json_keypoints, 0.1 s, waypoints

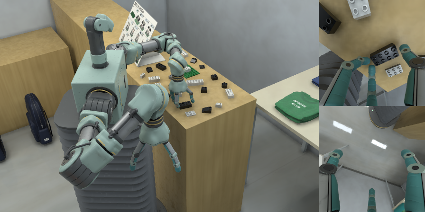R 277 -442 1246, 0 0 -100, 89 46 0, 142, tips 0 -82 147, 71 41 147, -71 41 147. L 336 217 978, 0 0 -100, 94 35 0, 54, tips 0 79 147, 12 -7 147, -12 -7 146. Base. Camera 371 -1242 2048, -7 80 -59, 100 5 -5
{"right": {"points": [277.3, -442.3, 1365.8, 205.7, -479.4, 1245.6, 349.3, -404.2, 1246.1], "thumb": [0.0, -81.8, 146.7], "index": [70.7, 40.8, 146.7], "middle": [-70.7, 40.8, 146.7]}, "left": {"points": [335.9, 217.0, 1098.3, 370.9, 229.6, 978.4, 301.3, 203.8, 978.3], "thumb": [0.0, 78.5, 146.7], "index": [11.6, -6.7, 146.7], "middle": [-11.7, -6.6, 146.4]}, "base": [0.0, 0.0, 0.000]}

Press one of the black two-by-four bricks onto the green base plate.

{"right": {"points": [276.7, -442.8, 1365.6, 206.4, -480.6, 1244.8, 349.1, -403.8, 1246.4]}, "left": {"points": [335.8, 216.6, 1092.3, 370.4, 228.8, 972.5, 302.3, 204.3, 972.2], "thumb": [0.0, 73.0, 146.7], "index": [10.7, -6.7, 146.7], "middle": [-11.9, -6.6, 146.3]}, "base": [-0.2, 0.3, -0.001]}
